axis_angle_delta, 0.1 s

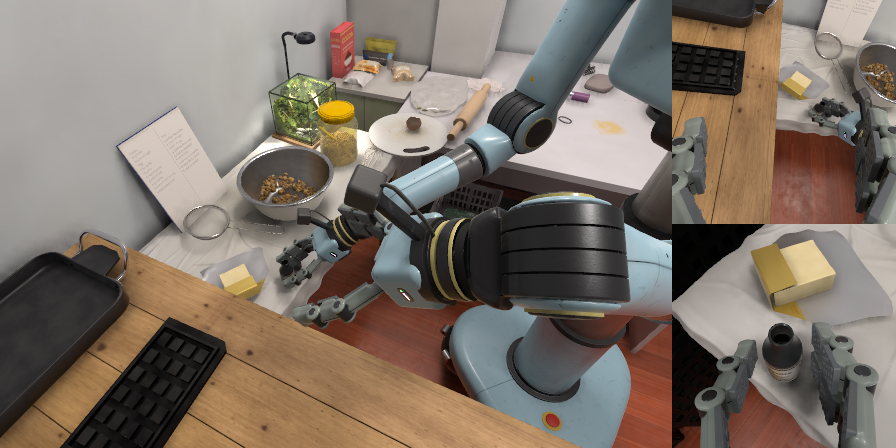R 645 -228 40, 80 -11 -59, -13 -99 0, 44. L 613 21 349, 53 -64 -56, -69 -71 16, 104. Camera 667 271 670, -18 -68 -71, -95 31 -5

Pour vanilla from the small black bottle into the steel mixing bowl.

right position: 0.7 -0.1 -0.6; rotation: 0.37 0.93 0.03 0.3
left position: 0.0 0.0 0.0; rotation: -0.56 -0.27 -0.78 0.1
